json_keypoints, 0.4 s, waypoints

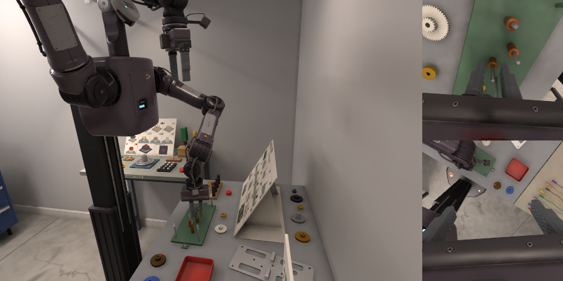R 334 -139 606, 0 1 -100, 59 -81 -1, 110. L 309 -21 53, 0 0 -100, -97 -26 0, 22. Base. Camera 579 -795 622, -23 93 -30, 97 22 -5
{"right": {"points": [334.0, -139.4, 725.8, 295.1, -86.3, 606.3, 372.0, -191.1, 605.3]}, "left": {"points": [309.5, -21.6, 173.2, 288.7, -26.5, 53.2, 329.3, -15.8, 53.1]}, "base": [0.0, 0.0, 0.000]}

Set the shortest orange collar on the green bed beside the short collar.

{"right": {"points": [333.9, -140.1, 725.5, 295.0, -87.1, 605.9, 371.9, -191.9, 605.1]}, "left": {"points": [306.4, 15.2, 238.9, 284.9, 9.9, 118.6, 330.3, 22.0, 119.1]}}
